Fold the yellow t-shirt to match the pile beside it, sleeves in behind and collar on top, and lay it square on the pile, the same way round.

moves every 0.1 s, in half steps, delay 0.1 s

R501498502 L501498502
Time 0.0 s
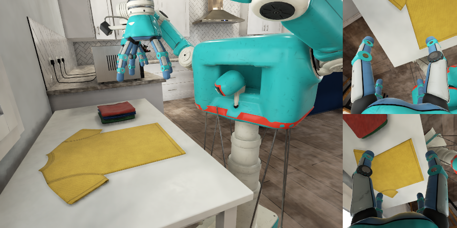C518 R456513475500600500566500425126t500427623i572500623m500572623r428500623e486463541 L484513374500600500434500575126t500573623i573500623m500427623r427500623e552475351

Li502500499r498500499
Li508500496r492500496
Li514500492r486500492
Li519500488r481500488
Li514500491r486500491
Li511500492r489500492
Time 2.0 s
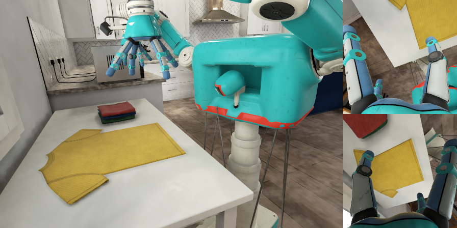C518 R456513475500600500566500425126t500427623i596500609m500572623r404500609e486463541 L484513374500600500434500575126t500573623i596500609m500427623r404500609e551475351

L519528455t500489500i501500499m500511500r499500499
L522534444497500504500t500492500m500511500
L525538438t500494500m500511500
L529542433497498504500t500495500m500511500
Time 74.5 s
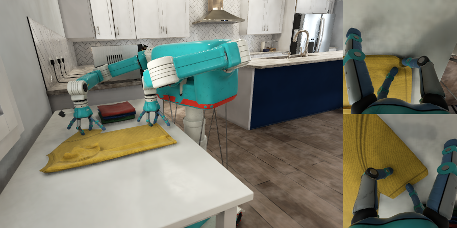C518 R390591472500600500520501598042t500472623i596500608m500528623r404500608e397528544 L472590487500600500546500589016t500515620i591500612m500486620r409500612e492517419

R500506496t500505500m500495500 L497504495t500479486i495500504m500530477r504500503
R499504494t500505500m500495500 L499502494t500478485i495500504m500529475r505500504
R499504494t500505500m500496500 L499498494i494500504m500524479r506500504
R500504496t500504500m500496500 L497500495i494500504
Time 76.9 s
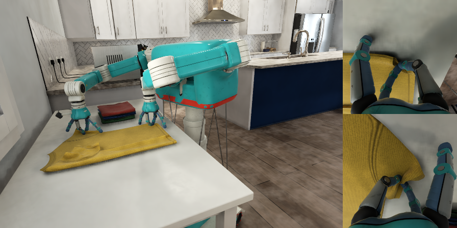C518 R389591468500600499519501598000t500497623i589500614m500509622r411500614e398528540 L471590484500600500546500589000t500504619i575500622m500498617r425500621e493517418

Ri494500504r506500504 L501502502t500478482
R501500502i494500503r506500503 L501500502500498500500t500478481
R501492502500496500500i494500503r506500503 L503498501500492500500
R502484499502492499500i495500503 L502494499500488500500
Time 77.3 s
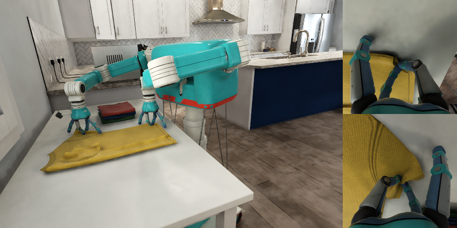C518 R389591468500600499519501598000t500497623i583500618m500509622r417500618e398528540 L471590484500600500546500589000t500504620i575500622m500498618r425500621e493517418

R502476495500490500500i495500502r505500502 L503490498500484500500
R504472491500488500500 L503486498500482500500t500477480
R505470488501488502500 L503484496500482500500
R506472485501486502500 L503484494498480501500
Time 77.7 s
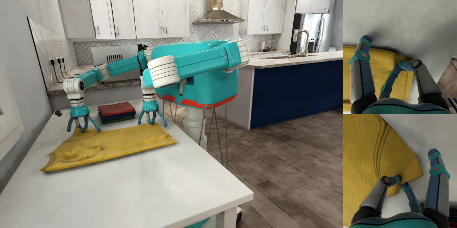C518 R390587467500600500512500599000t500497623i576500622m500509622r424500621e398526539 L471588484501600500535500594000t500505620i575500622m500499618r425500621e493517417

R507472484500486500500 L504484491498478501500
R507476487500488500500 L505488493501482502500t500501503i521500487m500496506r479500487
R503486494
L501496502500498500500t500499502m500498504
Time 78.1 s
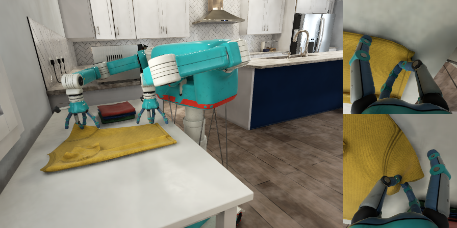C518 R391581463500600500502500600000t500497623i575500622m500509622r425500621e398523535 L472586482500600500521500598000t500506621i580500620m500498619r421500620e494515415

Lt500496499m500502499
Lt500484490i500500499m500521485r501500501
Lt500476481i496500503m500532471r505500504
Lt500483488i495500504m500524482
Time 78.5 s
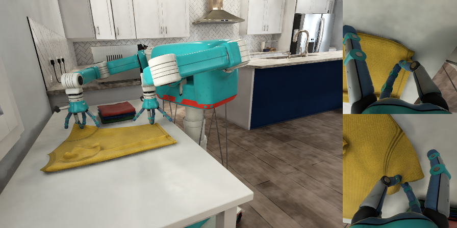C518 R391581463500600500502500600000t500497623i575500622m500509622r425500621e398523535 L472585482500600500520500598000t500505623i595500609m500496622r405500609e494515415

Lt500490493i495500504m500515490r505500504
L501498502500504500500t500495495i497500502m500510493r502500502
L499496503500512500500t500508499i501500499m500494499r498500499
L499496503500516500500t500521500i506500495m500477501r495500495
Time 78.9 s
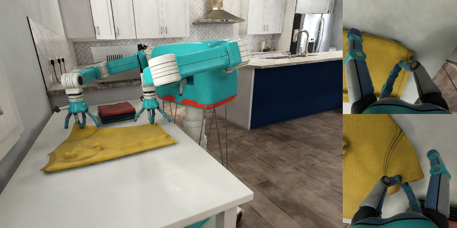C518 R391581463500600500502500600000t500497623i575500622m500509622r425500621e398523535 L472585482500600500520500598000t500505623i590500613m500497622r410500614e494515415

L499496503500520500500t500523501m500473502r495500495
L498498501500522500500i505500496r497500497
L497498502500522500500t500507500m500489501
L497496504500522500500
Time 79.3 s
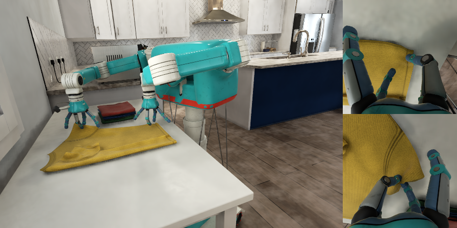C518 R391581463500600500502500600000t500497623i575500622m500509622r425500621e398523535 L471585482500600500535500594040t500528623i595500609m500475623r408500612e494515415

L497496504500522500500m500499500r495500495
L499498503500520500500t500499500
L499498503500518500500
L499498503500514500500m500501500r497500497
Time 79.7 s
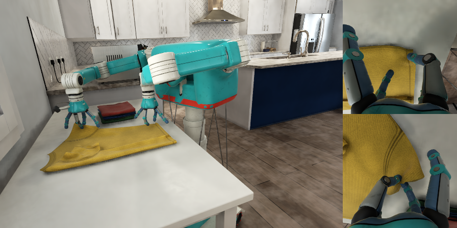C518 R391581463500600500502500600000t500497623i575500622m500509622r425500621e398523535 L470585483500600500550500587045t500529623i597500608m500471623r407500611e493514416

L499498503500512500500r497500497
L501498502500508500500
L501498502500504500500
L500500500
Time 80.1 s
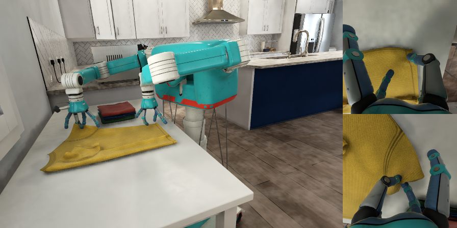C518 R391581463500600500502500600000t500497623i575500622m500509622r425500621e398523535 L470585483500600500557500582043t500528623i597500608m500472623r407500612e493514416

L500502500
L503506501
L503506501
L501506502
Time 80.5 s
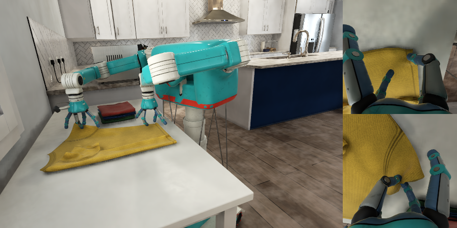C518 R391581463500600500502500600000t500497623i575500622m500509622r425500621e398523535 L470586483500600500558500582043t500528623i597500608m500472623r407500612e493514416

L501506502
hold
hold
hold
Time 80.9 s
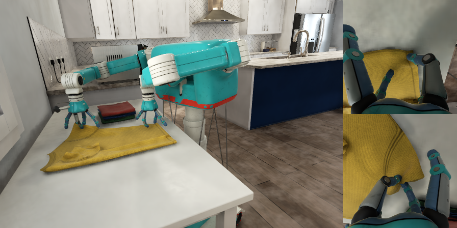C518 R391581463500600500502500600000t500496623i575500622m500509622r425500621e398523535 L470588483500600500558500582043t500528623i597500608m500472623r407500612e493515417

L500500500
hold
L501502502
hold
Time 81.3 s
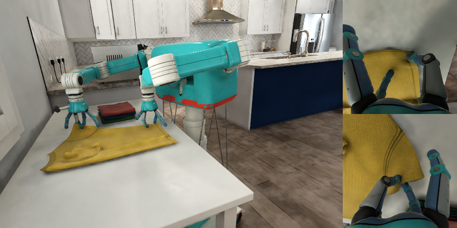C518 R391581463500600500502500600000t500496623i575500622m500509622r425500621e398523535 L470588483500600500558500582043t500528623i597500608m500472623r407500612e493515417

L503502501
Lt500499500m500503499
L502502499t500494498i497500503m500510497r498500498
Lt500489496i495500504m500517494r501500501
